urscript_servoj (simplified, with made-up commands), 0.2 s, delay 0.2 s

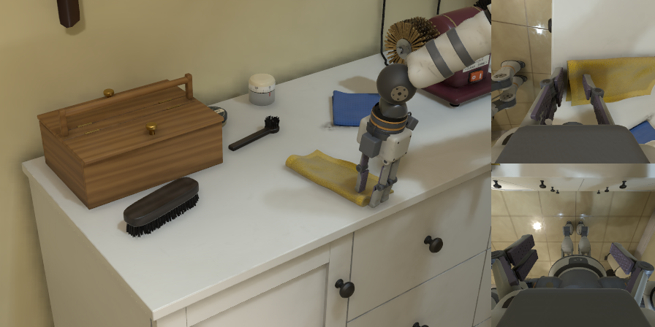R joints 158 7 97 85 -45 -104 87, 280 26 271, 0 0 -100, 0 -100 0, 120. L joints 158 -14 -37 102 50 -48 44, 456 336 27, 15 3 -99, 98 13 15, 34. Torso joints 379. Camera -424 1227 814, 71 -49 -51, -57 -82 -1
right: servoj([2.7578, 0.1255, 1.6963, 1.4821, -0.7793, -1.8113, 1.5113])
right: rq_move(0)
left: servoj([2.7615, -0.2388, -0.6414, 1.7730, 0.8785, -0.8326, 0.7611])
left: rq_move(184)
set_torso([0.379])

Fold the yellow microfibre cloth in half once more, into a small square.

right: servoj([2.7570, 0.1236, 1.6955, 1.4789, -0.7800, -1.8121, 1.5096])
left: servoj([2.7494, -0.2303, -0.6326, 1.7744, 0.8870, -0.8143, 0.7535])
